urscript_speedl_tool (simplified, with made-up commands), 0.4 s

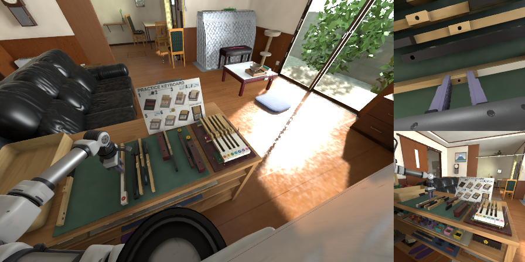R -390 613 335, 0 100 0, 38 0 -93, 28. Base. Camera 658, 0 72 69, 100 0 0

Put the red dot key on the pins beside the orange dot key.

speedl(in_tool([0.003, -0.001, -0.043, 0.00, 0.00, 0.00]), a=5)
rq_move(255)
set_base([0.000, 0.000, 0.000])
